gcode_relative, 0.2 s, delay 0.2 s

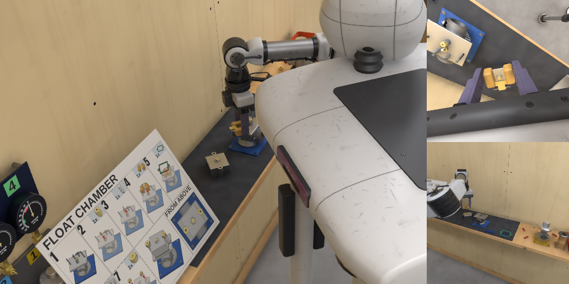R 599 138 142, -1 0 -100, -100 -3 1, 47. Base. Camera -643 449 1004, 80 -14 -58, -25 -96 -10

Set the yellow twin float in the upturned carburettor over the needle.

G91 G1 X31.2 Y-22.8 Z-3.6 A-0.3 B-0.5 C-15.6 S42.6
